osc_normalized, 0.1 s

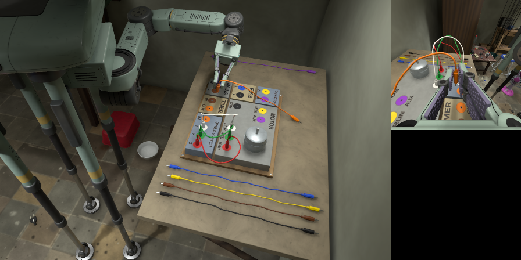R 548 25 183, -33 -89 -32, -95 31 9, 11. Base. Camera 405 -749 845, 5 65 -76, 100 -8 0

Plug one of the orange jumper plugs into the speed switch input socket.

[-0.054, -0.033, -0.113, -0.052, -0.022, -0.006, 1.00, 0.000, 0.000, 0.000]
